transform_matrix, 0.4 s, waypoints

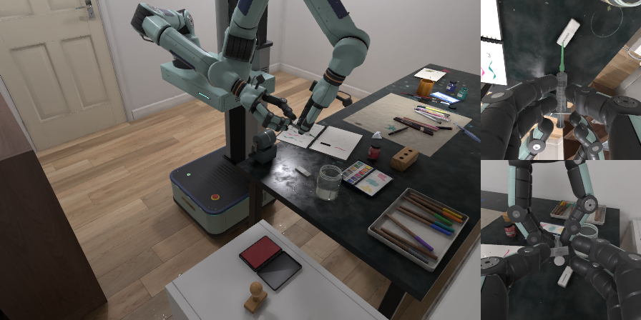R 174 601 944, -34 85 -40, 94 33 -8, 25, tips 0 -24 176, 15 23 178, -15 23 178. L 146 652 929, 18 -31 -93, 86 51 0, 7, tips 0 16 177, 15 -13 179, -15 -15 178. Camera 883 1191 1443, -52 -61 -59, -76 65 -1
right matrix: -0.060 0.940 -0.337 0.174 0.400 0.332 0.854 0.601 0.914 -0.083 -0.396 0.944; gripper: 0.025; thumb: 0.000 -0.024 0.176; index: 0.015 0.023 0.178; middle: -0.015 0.023 0.178
left matrix: -0.472 0.863 0.181 0.146 0.807 0.506 -0.306 0.652 -0.355 0.001 -0.935 0.929; gripper: 0.007; thumb: 0.000 0.016 0.177; index: 0.015 -0.013 0.179; middle: -0.015 -0.015 0.178

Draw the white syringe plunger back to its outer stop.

right gripper: 0.012; thumb: 0.000 -0.016 0.176; index: 0.015 0.016 0.178; middle: -0.015 0.016 0.178
left matrix: -0.472 0.863 0.181 0.146 0.807 0.506 -0.306 0.653 -0.355 0.001 -0.935 0.929; gripper: 0.000; thumb: 0.000 0.009 0.174; index: 0.015 -0.007 0.177; middle: -0.015 -0.011 0.176
